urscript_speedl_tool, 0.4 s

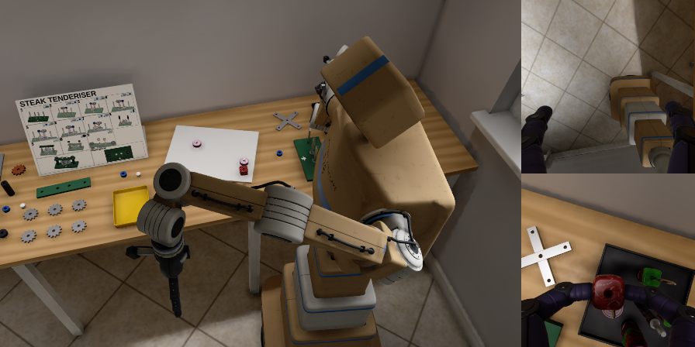R 291 1196 1441, -18 94 29, 87 1 49, 26, tips 0 -21 129, 0 21 130. L -169 899 434, 0 100 0, -8 0 100, 126, tips 0 75 146, 0 -74 147. Base. Camera 1336, 1 77 64, 100 -1 0

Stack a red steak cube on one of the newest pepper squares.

speedl(in_tool([0.019, 0.171, 0.000, -0.08, 0.00, 0.25]), a=5) # right
rq_move(232) # right
set_thumb([0.000, 0.000, 0.000]) # right
set_index([0.000, 0.000, 0.000]) # right
speedl(in_tool([0.000, 0.000, 0.000, 0.00, 0.00, 0.00]), a=5) # left
rq_move(0) # left
set_thumb([0.000, 0.000, 0.000]) # left
set_index([0.000, 0.000, 0.000]) # left
set_base([0.000, 0.000, 0.000])
